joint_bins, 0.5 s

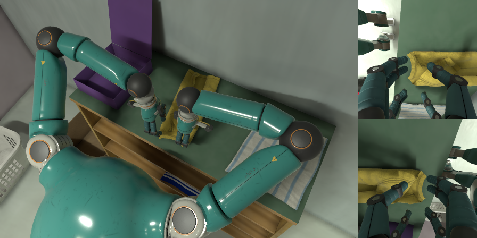R joints 146 69 -88 131 113 -75 -94, 374 -82 916, 7 11 -99, -99 -7 -8, 39, tips 0 -28 145, 12 27 147, -12 28 147. L joints 152 58 -92 127 -67 70 101, 370 24 914, 10 -10 -99, 99 8 9, 39, tips 0 29 146, 12 -28 147, -12 -28 147. Torso joints 324. Base. Camera -59 -319 1758, 47 29 -83, 44 -90 -6

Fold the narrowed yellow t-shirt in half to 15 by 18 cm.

124 122 125 135 119 135 139 79 128 128 128 128 128 128 128 128 128 126 125 125 136 121 122 137 80 128 128 128 128 128 128 128 128 128 129 128 128 128
